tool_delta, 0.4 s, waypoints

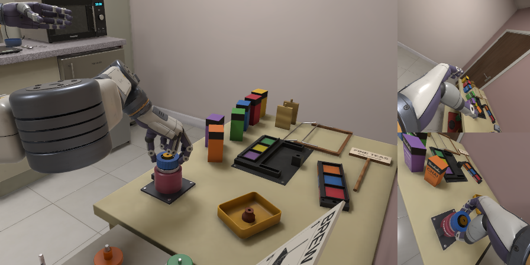R -68 381 678, 0 100 1, 100 0 2, 49, tips 15 14 124, 24 78 125, 6 78 125, -10 42 56, -22 42 51. L -417 86 969, 93 17 -31, -32 6 -94, 96, tips 15 12 123, 21 -106 124, 4 -106 125, -13 -107 122, -28 -104 102. Camera 471, 1 42 91, 100 -2 0

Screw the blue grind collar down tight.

R500500501500499612485t502521496i499490498m501489498r500500500l500500501 L500500500500500500500
